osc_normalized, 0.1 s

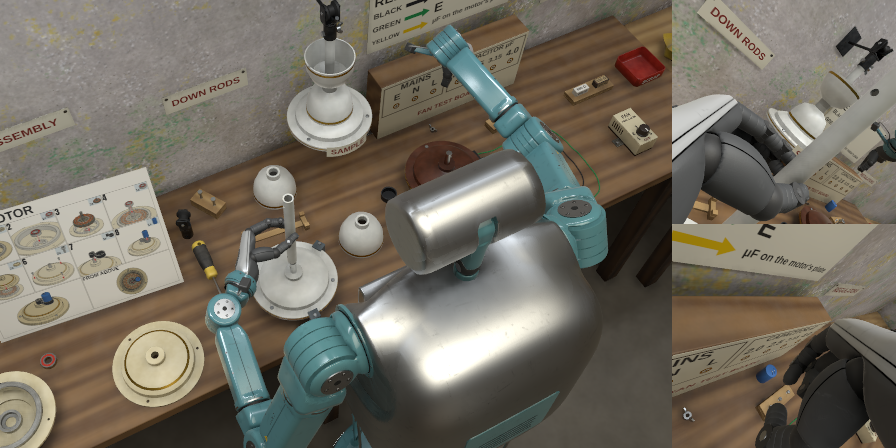R 620 -407 1094, 0 0 -100, 48 -88 0, 13, tips 17 27 106, 17 67 108, 6 44 74. L 406 129 1104, 1 -100 -2, -100 -1 -4, 15, tips 15 -31 124, 21 -61 125, 4 -61 125. Base. Camera -373 444 2452, 47 -26 -84, -46 -89 1

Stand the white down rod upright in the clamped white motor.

[0.000, 0.000, 0.000, 0.000, 0.000, 0.000, 0.74, 0.000, 0.000, 0.000, 0.000, 0.000, 0.000, 0.000, 0.000, 0.000, 0.002, -0.001, -0.015, 0.001, 0.007, 0.000, 0.99, 0.000, 0.000, 0.000, 0.000, 0.000, 0.000, 0.000, 0.000, 0.000, 0.000, 0.000, 0.000]
